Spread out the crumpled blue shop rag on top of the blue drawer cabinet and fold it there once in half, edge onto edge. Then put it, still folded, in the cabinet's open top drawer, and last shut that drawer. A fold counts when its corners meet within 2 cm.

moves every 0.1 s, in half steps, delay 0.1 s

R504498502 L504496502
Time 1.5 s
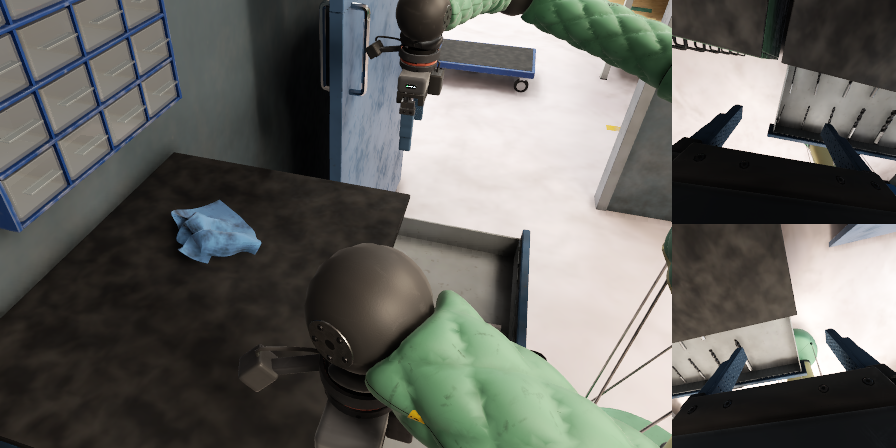C539 R540622467500600500530500595110e612584570 L510621308500600500530500595110e611596237

R478498490500476500500
R435500472500440500497
R408504460500418500500
R401506456499412502500e431518422
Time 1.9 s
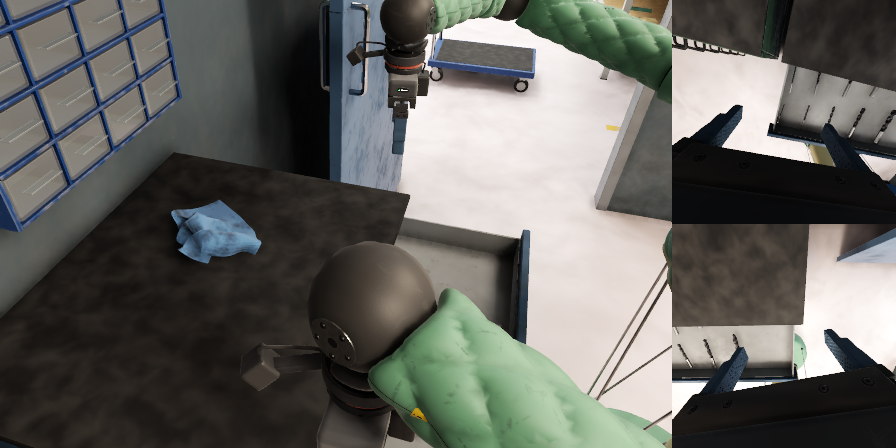C539 R528622461501600500493500600107e603587561 L510621308500600500530500595110e611595237

R402504459499412502500e436510420 L504496502
R405502461501412503497 L506494501
R405500461501410503500
R406502459499412502500
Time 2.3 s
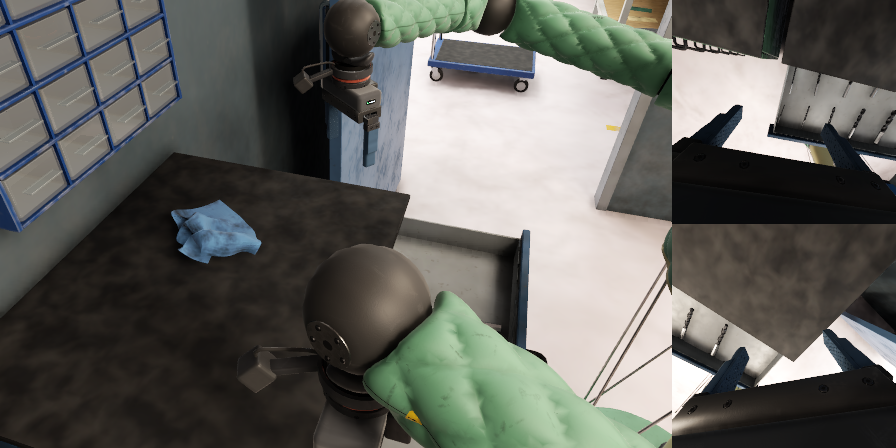C539 R507624452501600500433500574104e591589545 L510621308500600500530500595110e611596237

R402504459499408502500e440512395
R404504460501410503500e445504391
R404502460501412503500e451508388
R406502459499414502497e451508376
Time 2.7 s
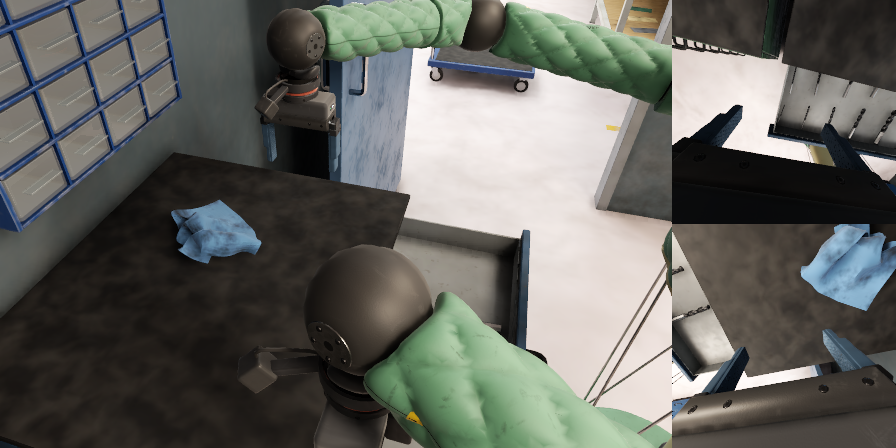C539 R485625443501600500401501516104e580590525 L510621308500600500530500595110e611596237

R410502461499416502496e456506370
R411502464500418504500e462504364
R429500471500434504500
R466498487501464503500
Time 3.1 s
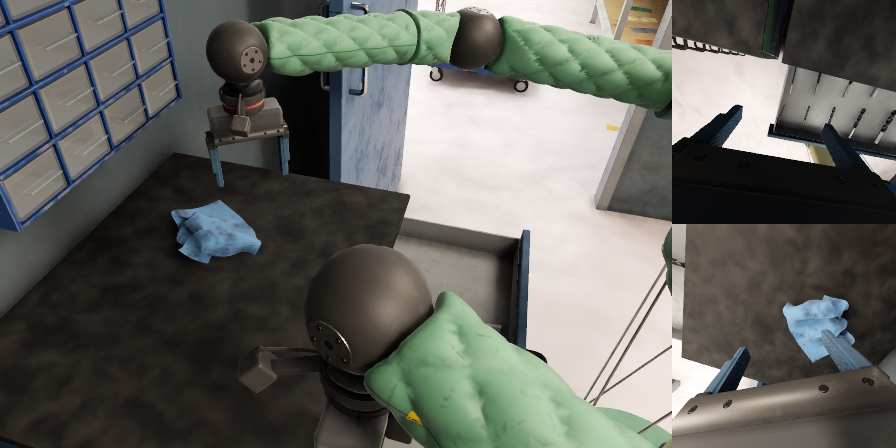C539 R466626434501600500409501459100e574590502 L510622308500600500530500595110e611596237

R489496499501486503500
hold
hold
hold
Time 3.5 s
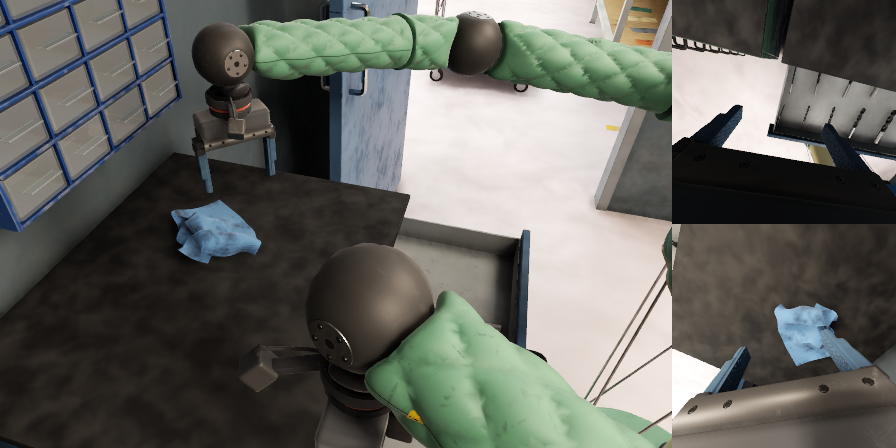C539 R464626434500600500411500453100e573590499 L510621308500600500530500595110e611596237

hold
hold
R504496500
R507494504
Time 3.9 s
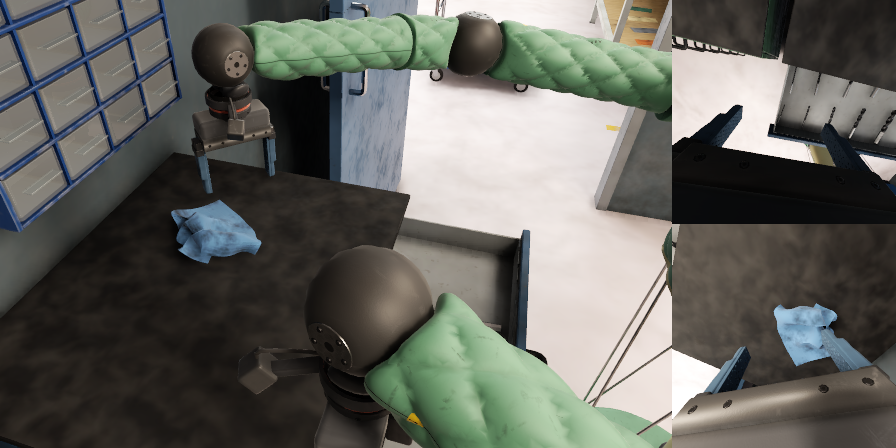C539 R464626434500600500411500454100e573590499 L510622308500600500530500595110e611596237

R509492505
hold
hold
hold
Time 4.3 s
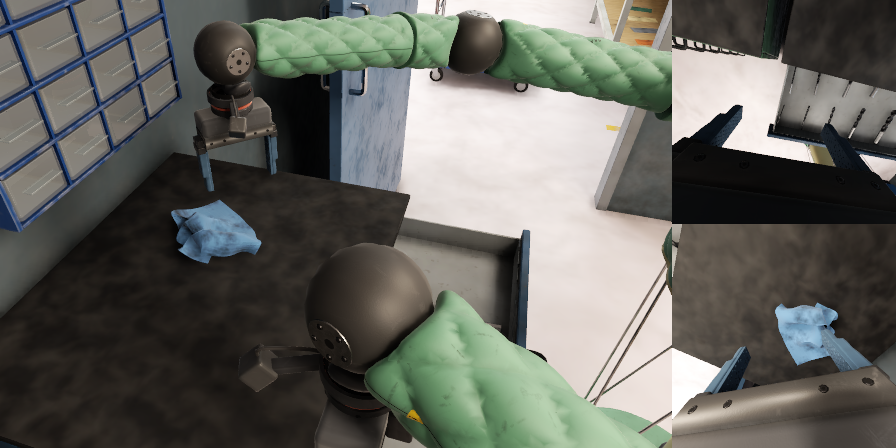C539 R465626434500600500411500454100e573589500 L510621308500600500530500595110e611595237

R503506499500538500497
R503514499500574500500
R504516500500586500496e493514471
R504516500500590500493e495510472
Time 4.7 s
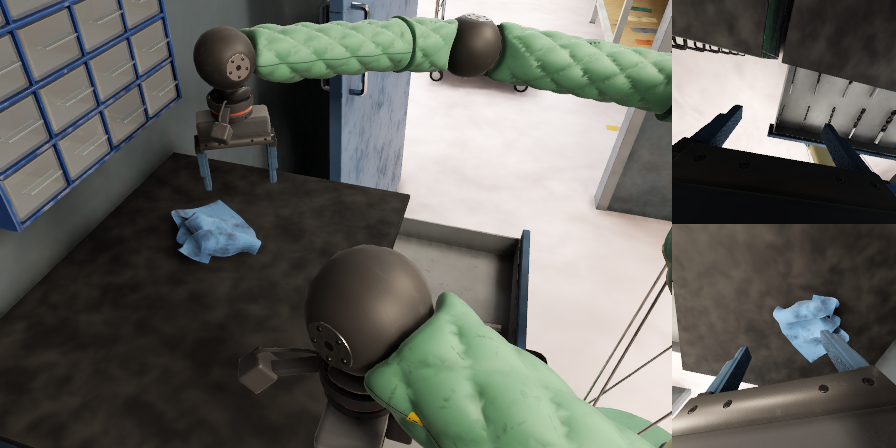C539 R465629434500600500400500495094e573591500 L510621308500600500530500595110e611596237

R505514498500590500500e492514468
R504516497500590500496e495518470
R504516497499590502500e494518474
R503514499500588500497e494516469
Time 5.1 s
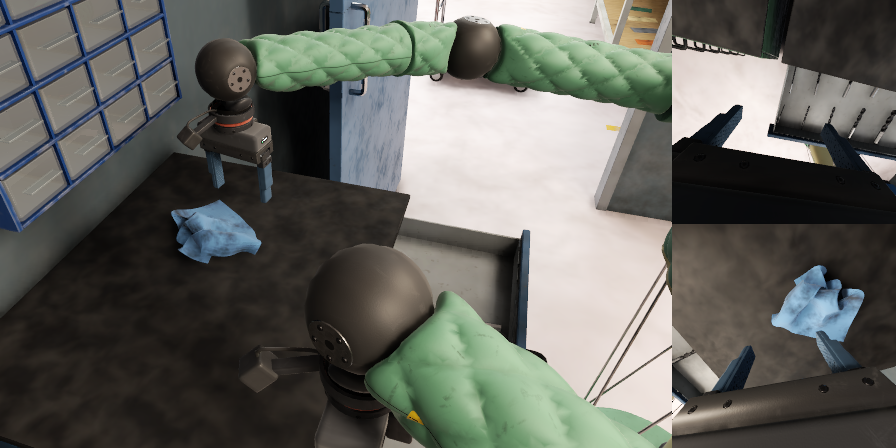C539 R465633433500600500420500559086e573592500 L510621308500600500530500595110e611596237

R504516500498588499500e491518470
R504514497500588500497e494518469
R503514499500588500500e494518469
R504514497500592500497e495516470
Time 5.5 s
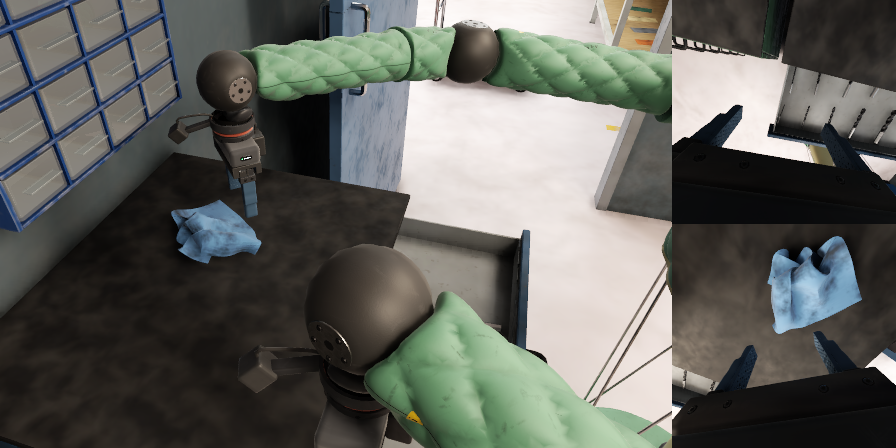C539 R465637432500600500474500597080e573594500 L510621308500600500530500595110e611595237

R504514500499590502500e494516477
R503514499499590502497e494516474
R503514499499588502500e491514470
R504514497499588502497e491518470
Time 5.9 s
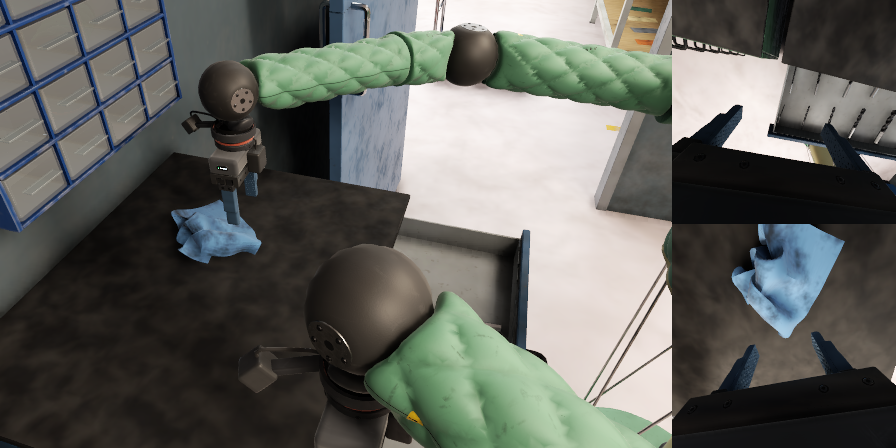C539 R464640432499600500540500592074e573596501 L510621308500600500530500595110e611595237

R503514499497588501500e494518474
R503516499497592501497e494516474
R504514500499590502500e492516473
R504514497499590502496e493518471
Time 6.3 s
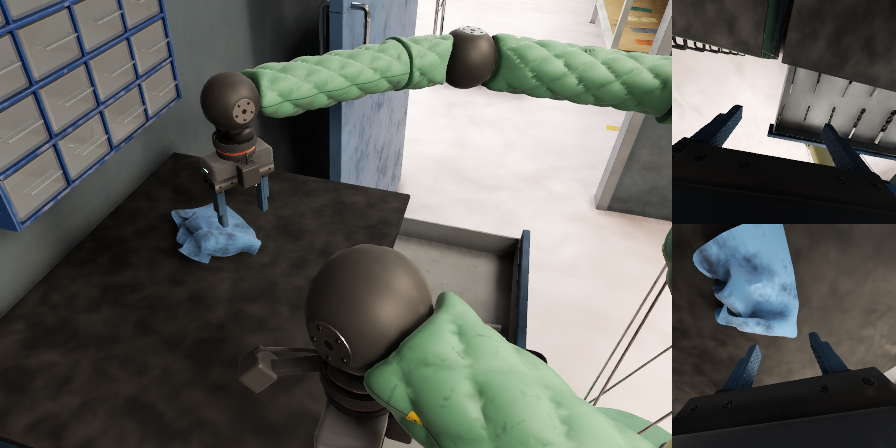C539 R464644432498600500589502547068e573598501 L510621308500600500530500595110e611595237

R503512499499588502500e495516472
R503514499499588502500e495516472
R504518500499582502500e491518470
R504528500500570500500e492526468
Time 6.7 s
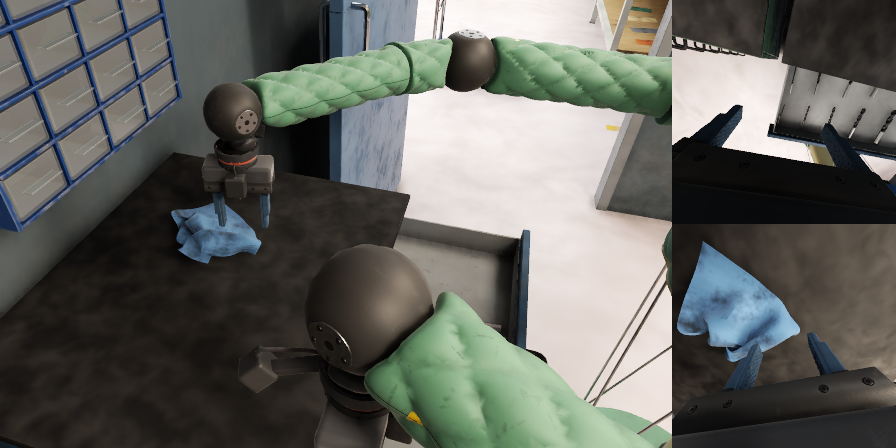C539 R464648431497600501599503484064e572599501 L510621308500600500530500595110e611596237

R503548499500544500500e492536468
R503564499499514502497e494542477
R504552502499502502497
R503528504500500500497
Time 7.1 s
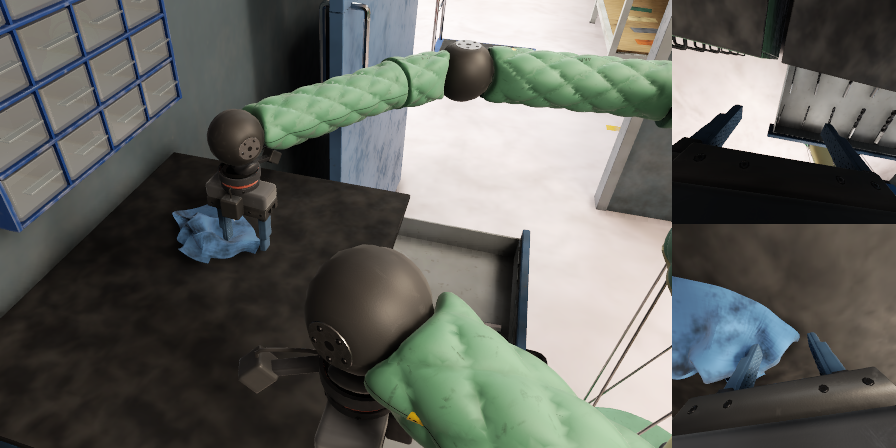C539 R464660431497600501593503465061e572606502 L510622308500600500530500595110e611596237

R504518500
R504516500
R504518500
hold
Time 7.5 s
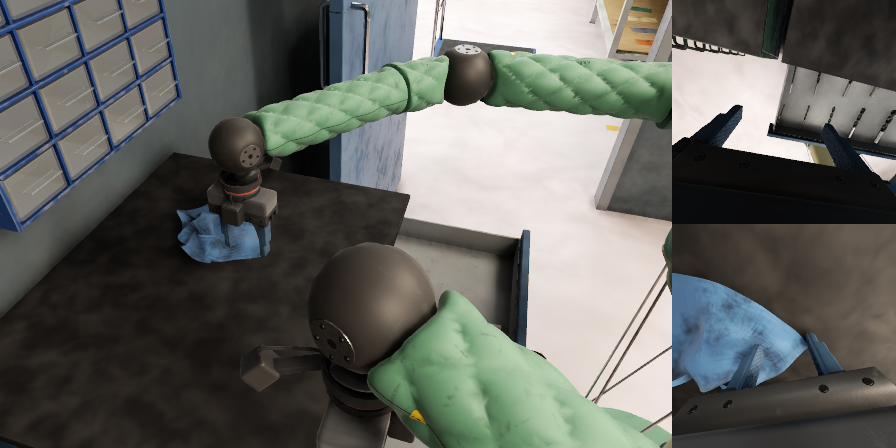C539 R464662431498600500594502465060e572607501 L510621308500600500530500595110e611596237

hold
hold
R501512503501498503492
R501508503501498503490
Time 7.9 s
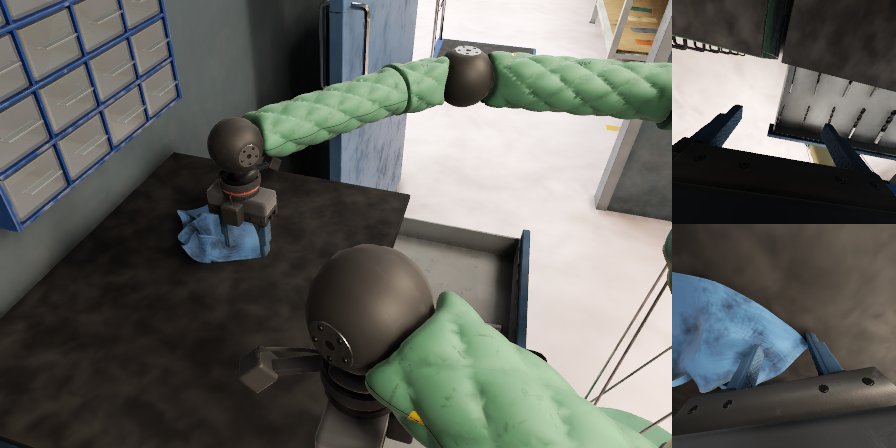C539 R464662431499600500594501465061e572607501 L510621308500600500530500595110e611596237

R501506503503500504490
R498506504
R498506504501500503490
R500506504502500501490
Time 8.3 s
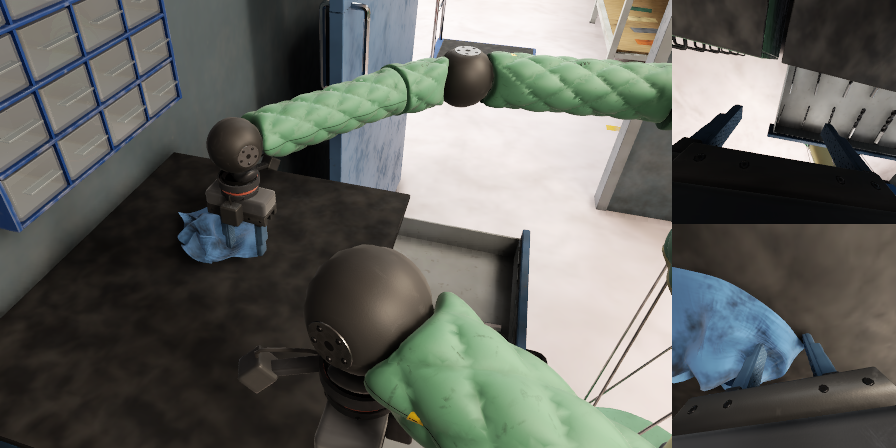C539 R464662431498600500594502465052e572607500 L510621308500600500530500595110e611596237

R500506504502500501490
R500506504
R500506504501500503490
R500506504501500503490
R499506506501500503490
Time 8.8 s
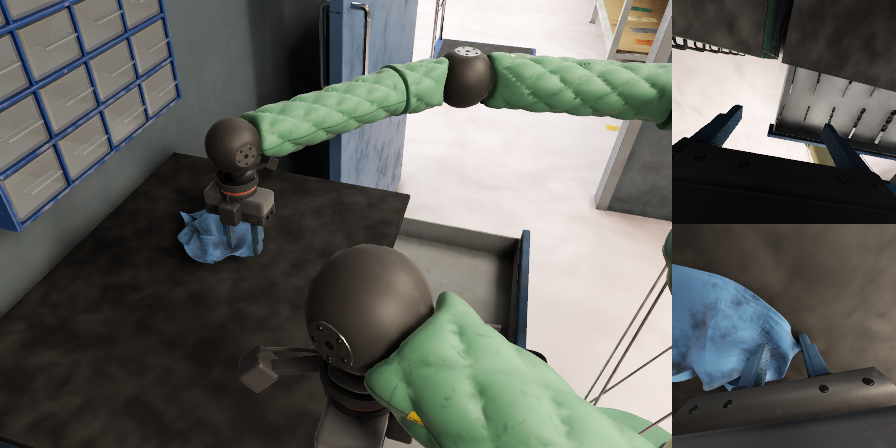C539 R463662431498600500594502465042e572607500 L510621308500600500530500595110e611596237

R497506505
R498506504502500501490
R500502504502500501490
R502484505502500501490
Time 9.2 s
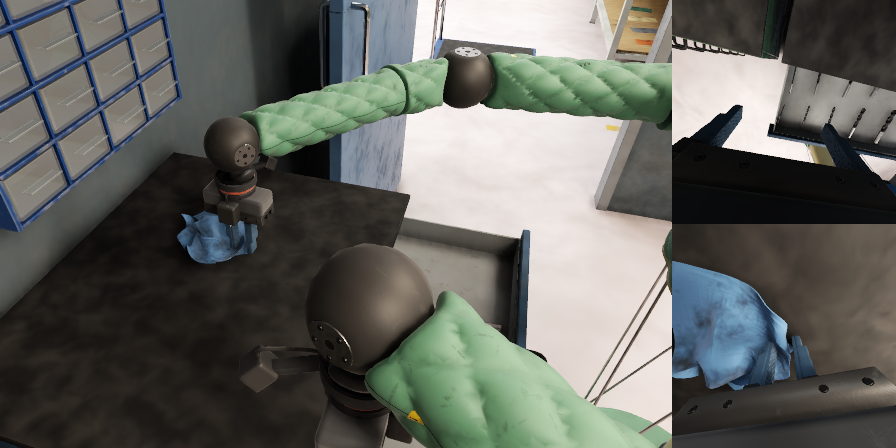C539 R462662431498600500594502465022e572607499 L510621308500600500530500595110e611596237

R503464504502500501490
R504446502499500502490
R506444501499500502494e496476473
R505466503500500500494
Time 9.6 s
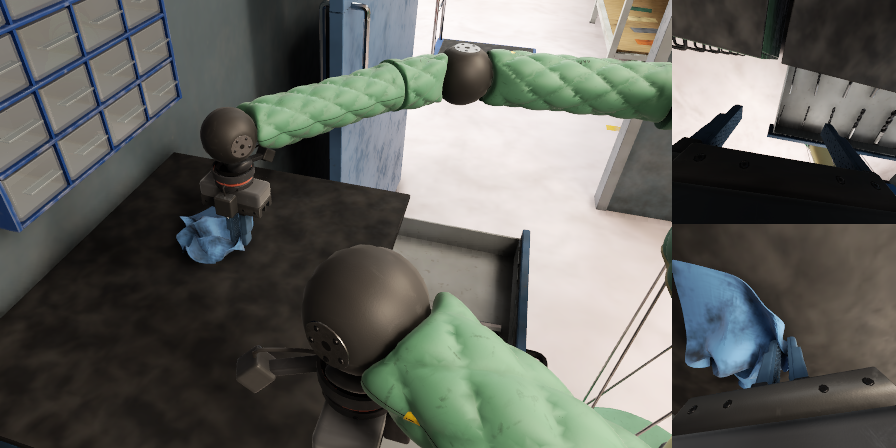C539 R462654432498600500594502465004e572602500 L510621308500600500530500595110e611596237

hold
hold
hold
R504496502
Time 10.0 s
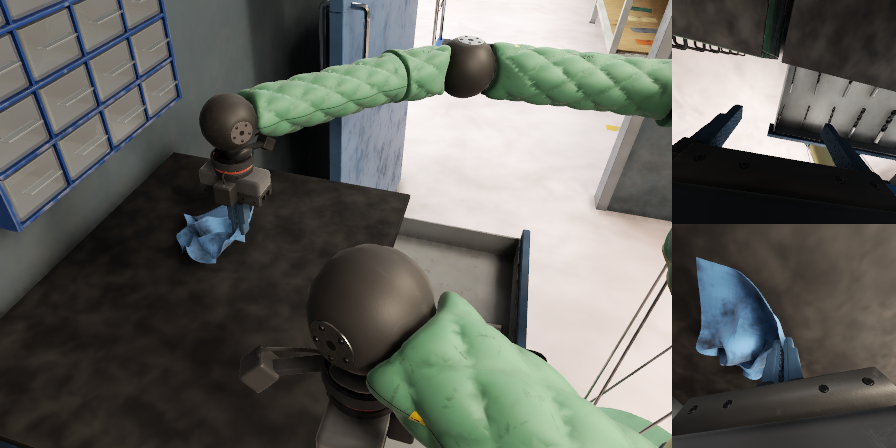C539 R462652432498600501594502465003e572601499 L510621308500600500530500595110e611596237

hold
R506494501
R506494501
hold
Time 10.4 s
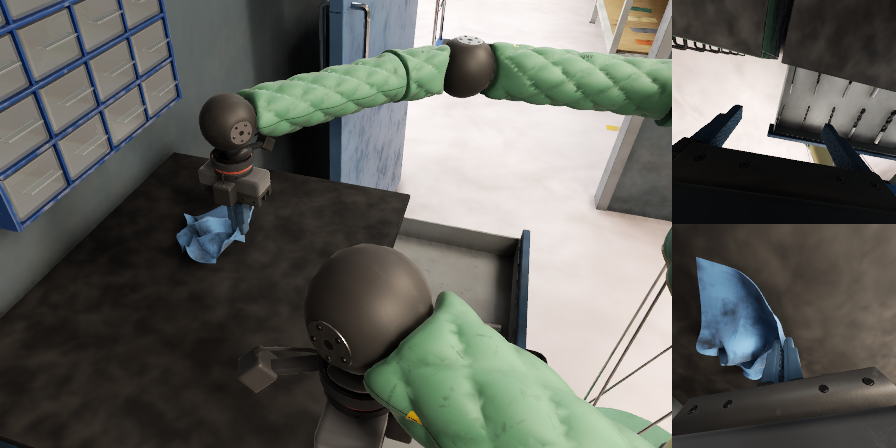C539 R462652432498600501594502465003e572601500 L510621308500600500530500595110e611596237

hold
hold
R530468498500464500500
R560438494500428500500
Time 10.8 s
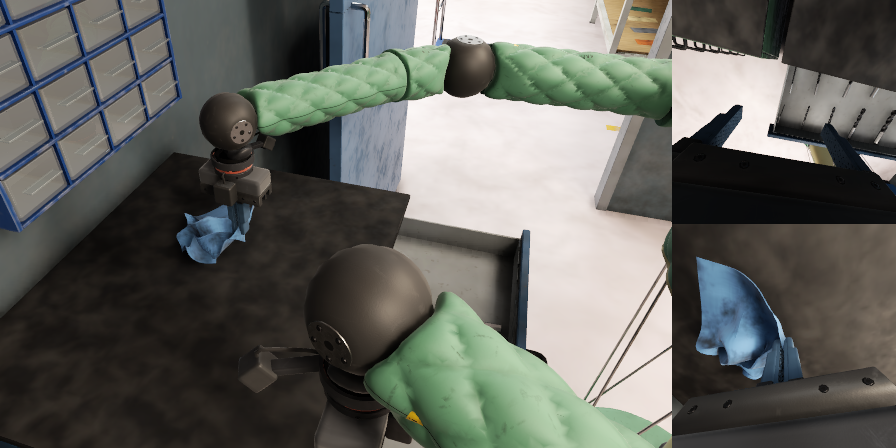C539 R465649431498600501597502475003e573600502 L510622308500600500530500595110e611596237

R571426495500416500500e510474532
R574426494501414498500e507472522 L505494503
R570426492501414498500e508472518
R571428490501412498500e506476514
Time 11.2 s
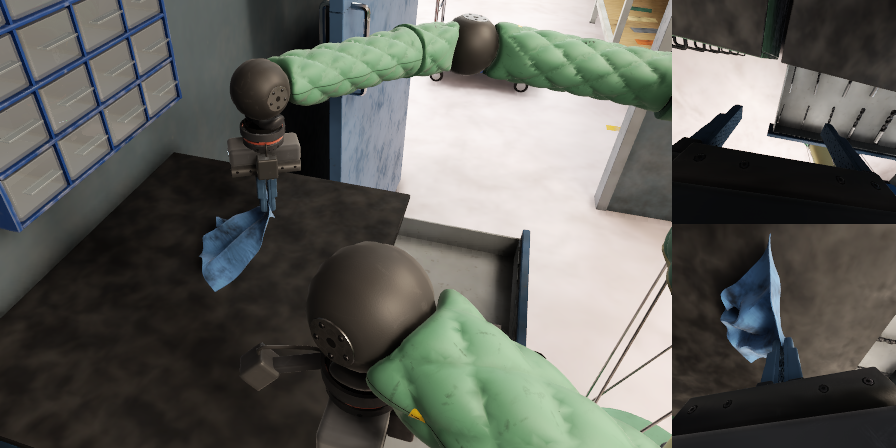C539 R479634430498600500593502538003e576593513 L510621308500600500530500595110e611596237

R568426491501412498500e507476513
R570428492500414496500e508480511
R574432492500414496500e508480511 L504496500
R579438492503414499500e506482510
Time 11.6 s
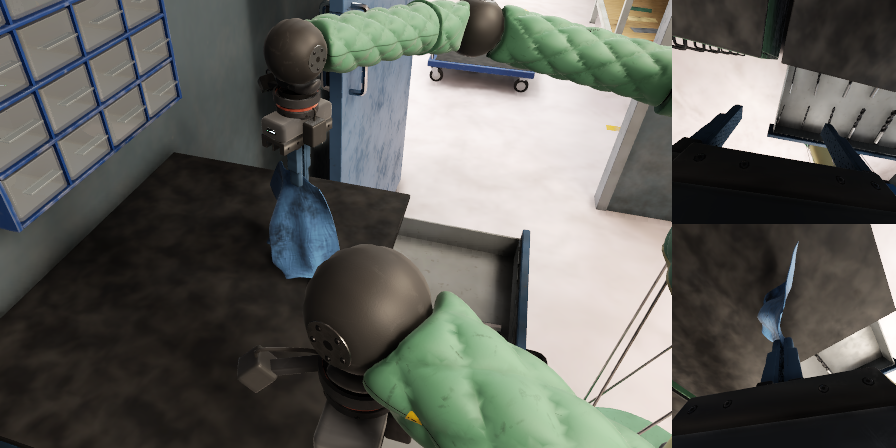C539 R494620428499600500551500586003e579586520 L510621308500600500530500595110e611595237

R586444492506414501500e509482514
R591454492510418503500e515460515 L504496502
R595460492512416504500e522442518
R598466491512418504500e518456517
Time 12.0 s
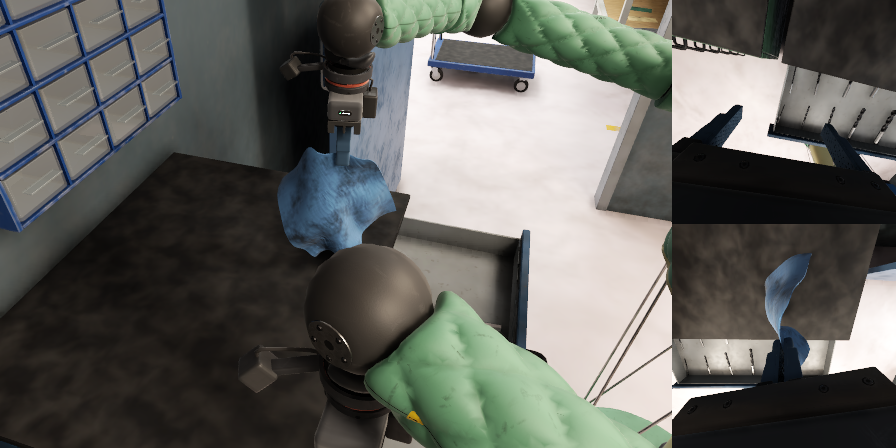C539 R513610426495600505490494599003e585577528 L510621308500600500530500595110e611596237

R598466491512418504500e514476516
R599468489513416505500e523454517
R596468490511416506500e526450516
R597464488512416504500e519470515
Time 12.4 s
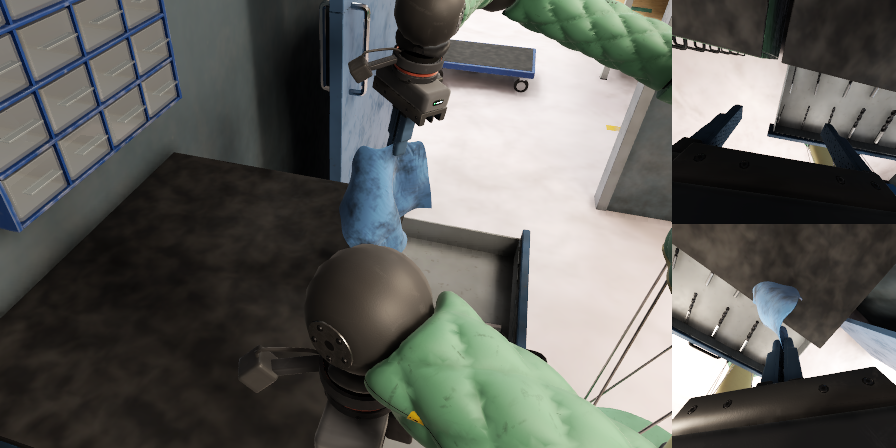C539 R533603424486599509434484574003e591567534 L510621308500600500530500595110e611595237

R597466488512416504500e512490516
R590470489511422506500e508496511
R558480493507452504500
hold
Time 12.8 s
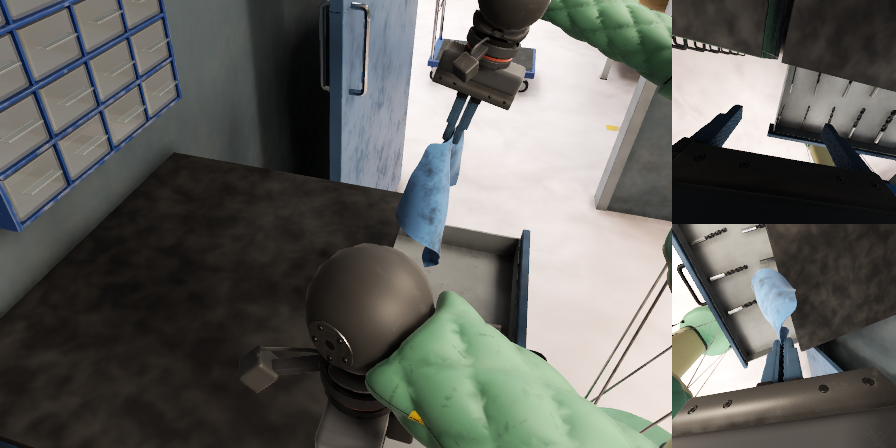C539 R550598421478597507407477530003e594564538 L510621308500600500530500595110e611595237

R504498500
hold
hold
R505496503500500500500
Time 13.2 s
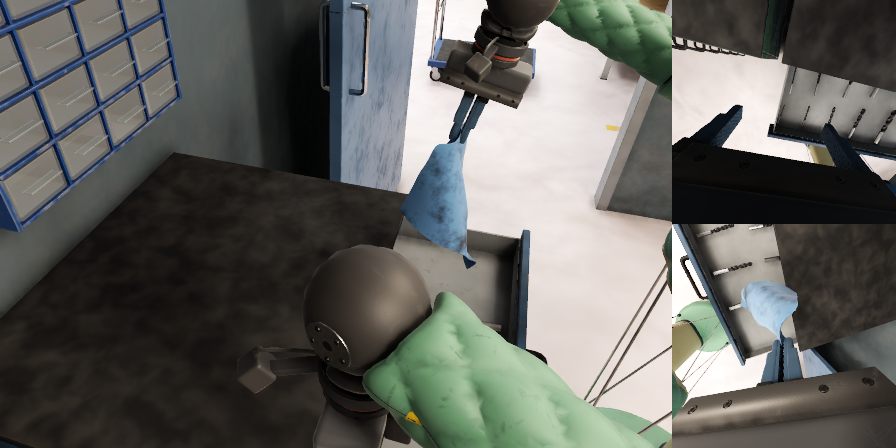C539 R550598421479597507407477529003e594564538 L510621308500600500530500595110e611595237

hold
hold
hold
hold
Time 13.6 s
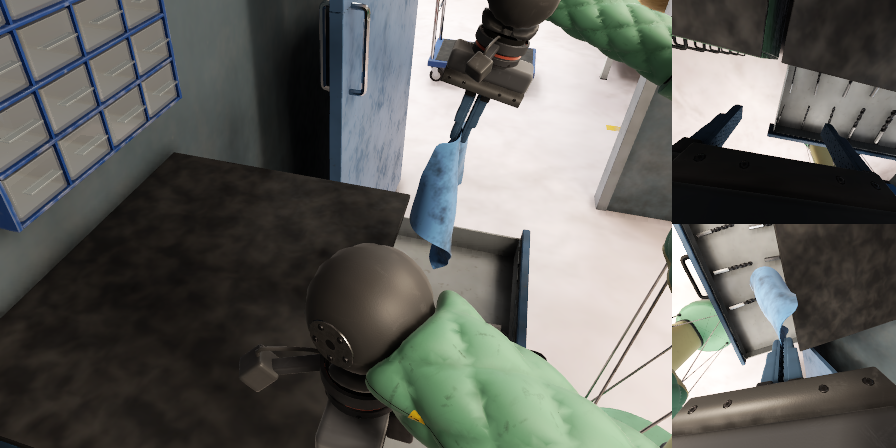C539 R550598421479597507407477529003e594564538 L510621308500600500530500595110e611595237

hold
hold
hold
hold
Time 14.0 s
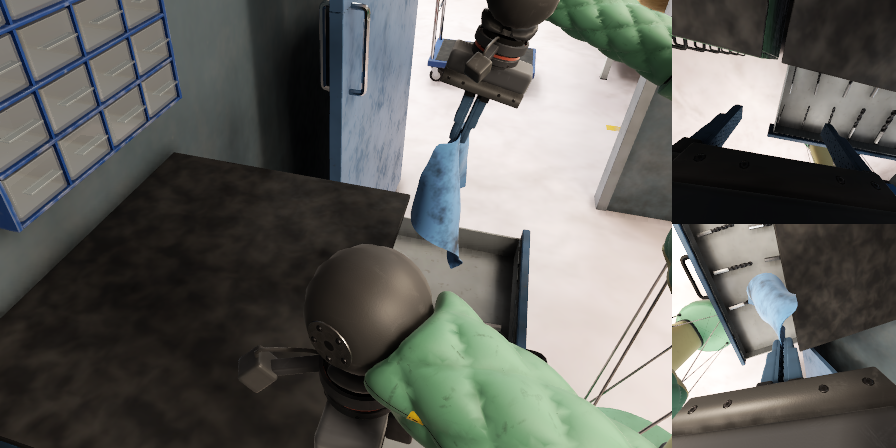C539 R550598421479597507407478529003e594564538 L510621308500600500530500595110e611595237

hold
hold
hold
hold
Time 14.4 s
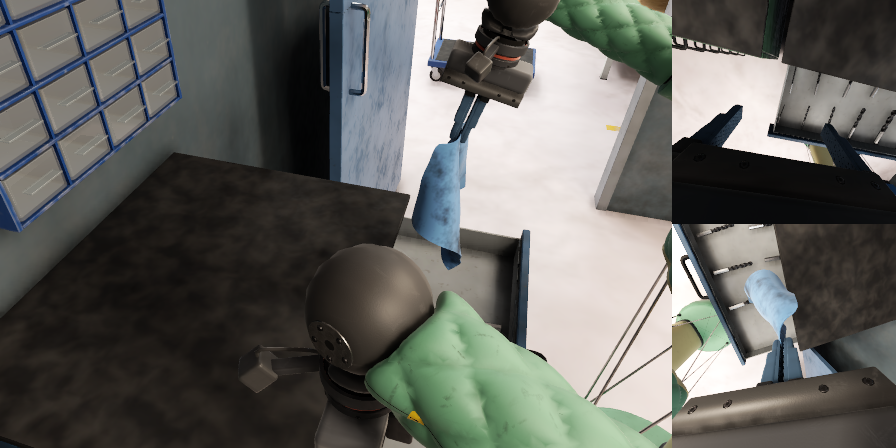C539 R550598421479597507407478529003e594564538 L510621308500600500530500595110e611595237

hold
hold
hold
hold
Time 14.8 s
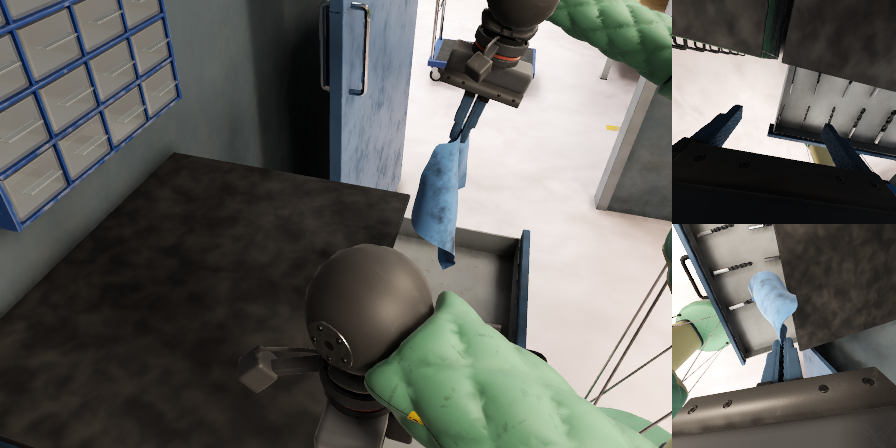C539 R550598421479597507407478529003e594564538 L510621308500600500530500595110e611595237

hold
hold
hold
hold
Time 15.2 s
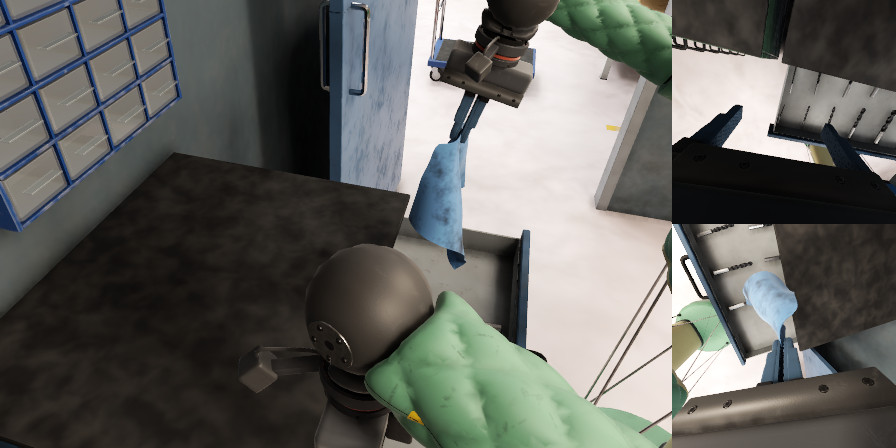C539 R550598421479597507407478529003e594564538 L510621308500600500530500595110e611595237

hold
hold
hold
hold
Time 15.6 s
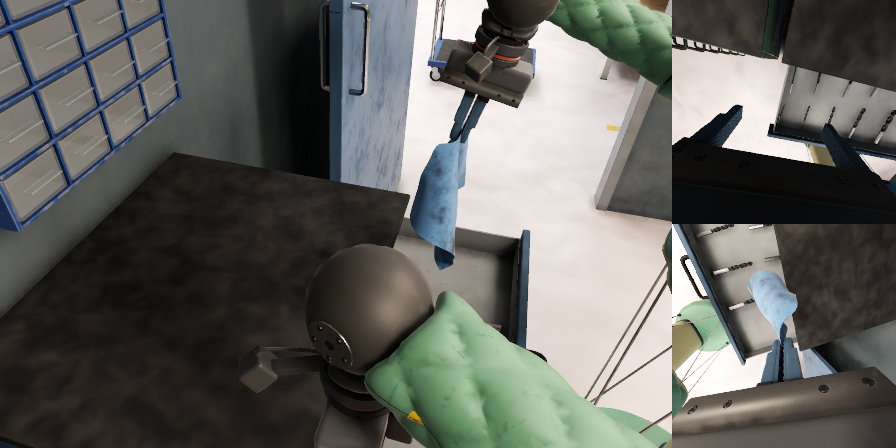C539 R550598421479597507407478529003e594564538 L510621308500600500530500595110e611595237

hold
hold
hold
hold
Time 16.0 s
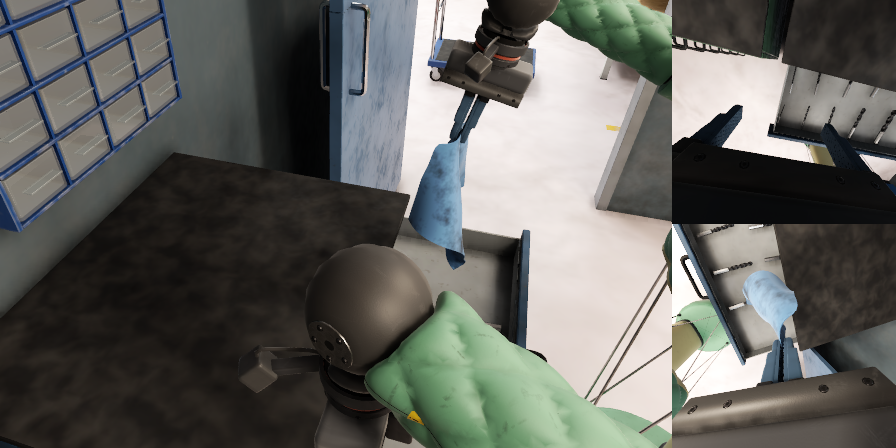C539 R550598421479597507407478529003e594564538 L510621308500600500530500595110e611595237

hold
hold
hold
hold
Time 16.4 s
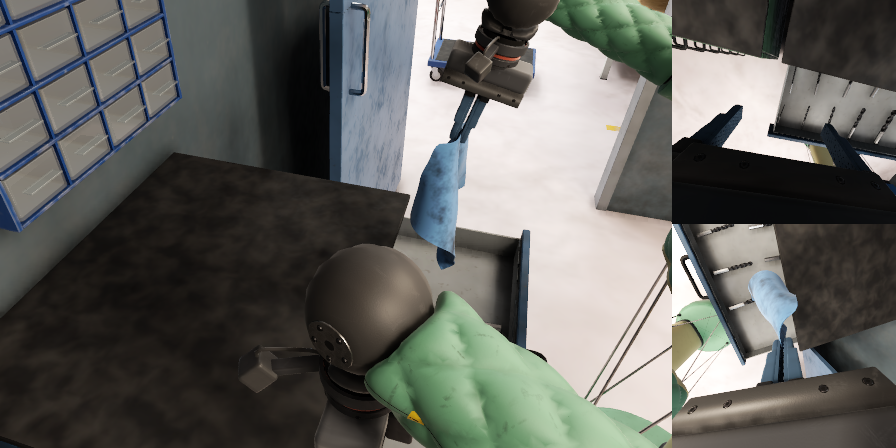C539 R550598421479597507407478529003e594564538 L510621308500600500530500595110e611595237

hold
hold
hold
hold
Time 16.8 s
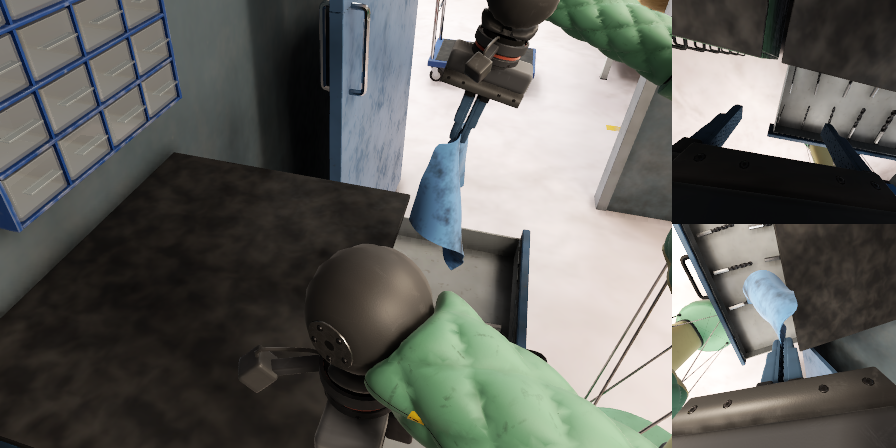C539 R550598421479597507407478529003e594564538 L510621308500600500530500595110e611595237

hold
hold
R502504501
R502542501
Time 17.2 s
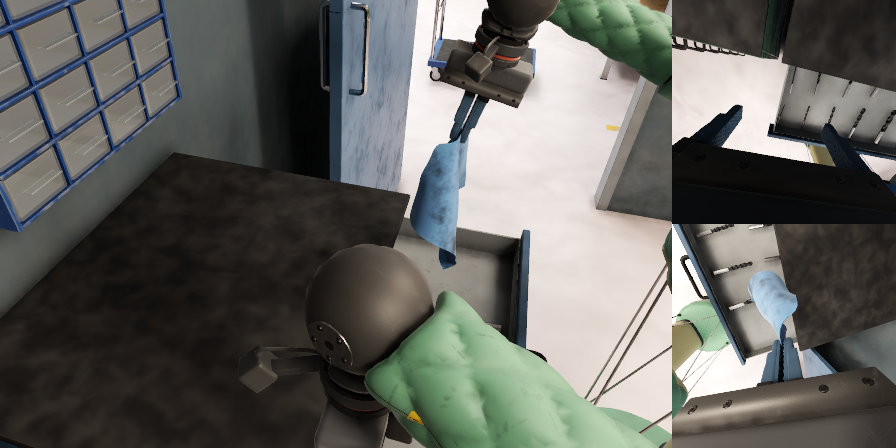C539 R550599421479597507407477529003e594564538 L510621308500600500530500595110e611595237

R501582503
R500604504
R498604504e481560501
R494602503e482558500
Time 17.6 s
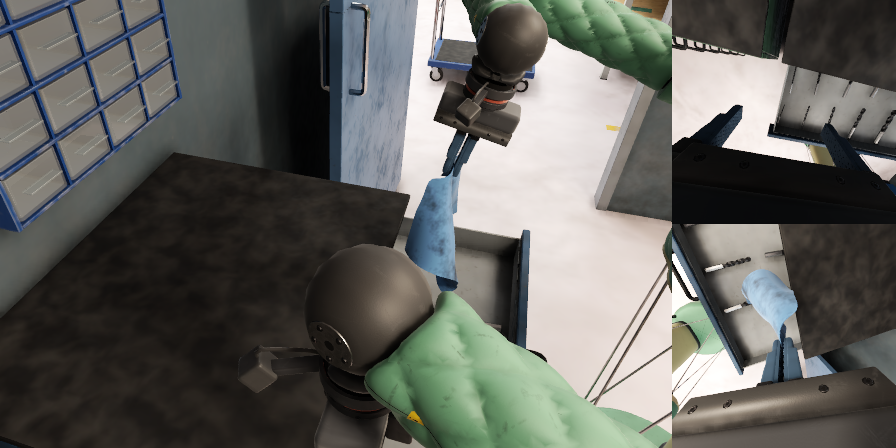C539 R549619422479597507407478529003e591575540 L510621308500600500530500595110e611595237

R483596507e484560500
R458578514498500495500e486560501
R433562523496500491500e487560500
R419542529495500488500e488546496
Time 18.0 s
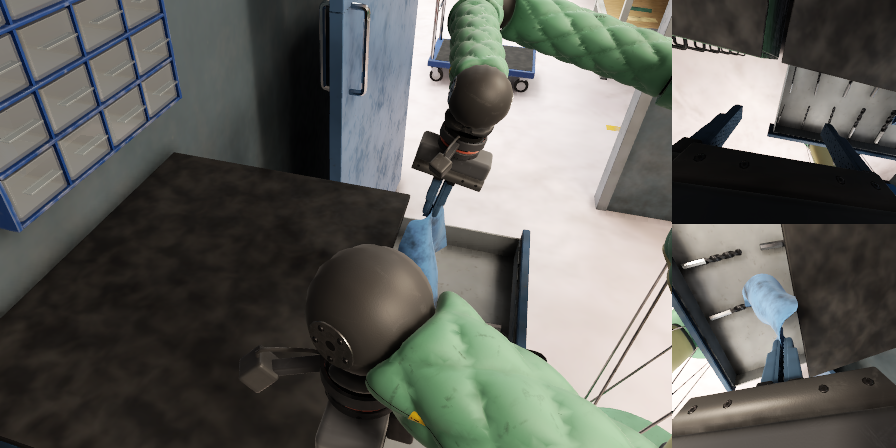C539 R540637424482598506406481530003e589587541 L510621308500600500530500595110e611595237

R411532532495500488500
R409524531496498491500
R408522532498500492500
R408518532498500495500
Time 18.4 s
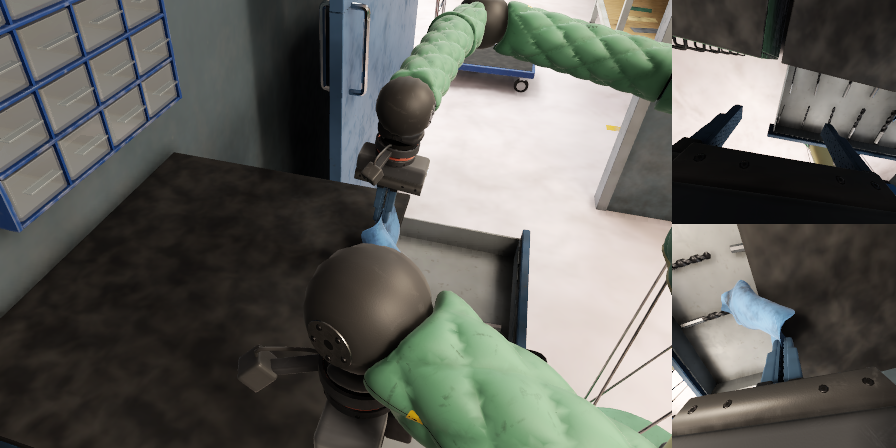C539 R520644431491600503405491530003e587594540 L510621308500600500530500595110e611596237

R406518531498500495500e479524466
R405518533498500495500e475520457
R406518531498500495500e475520453
R405518533497500496500e472524446
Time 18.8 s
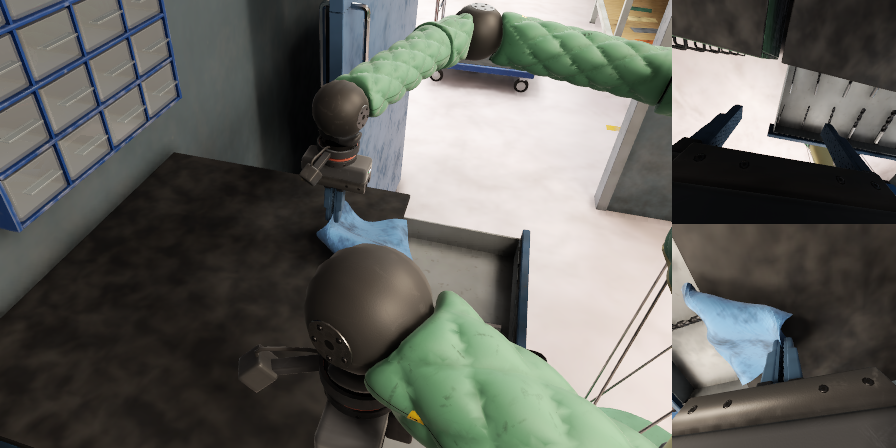C539 R499649437496600501405496530003e583598533 L510621308500600500530500595110e611596237

R405516533497500496500e472524442
R411514532499500497500e470522434
R412516528499500497500e468522424
R422516527e470522425
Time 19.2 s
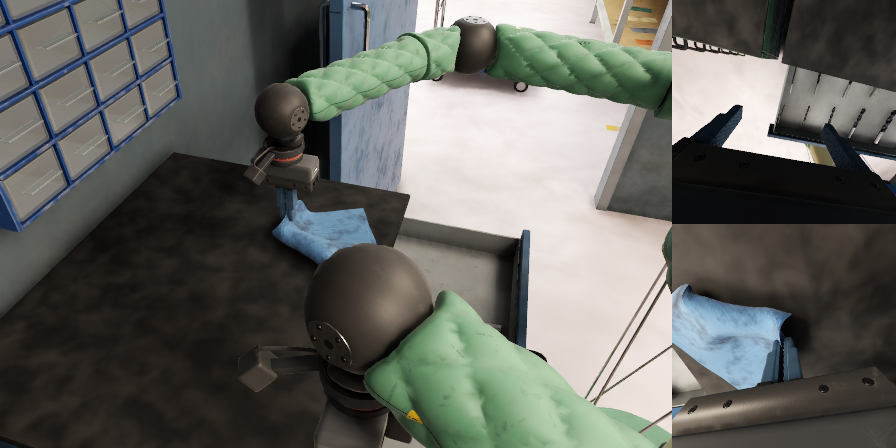C539 R478654444500600500405500530003e578601523 L510621308500600500530500595110e611596237

R430510526e473516427
R435510524e472518421
R441508521501500503527e474514418
R464502512
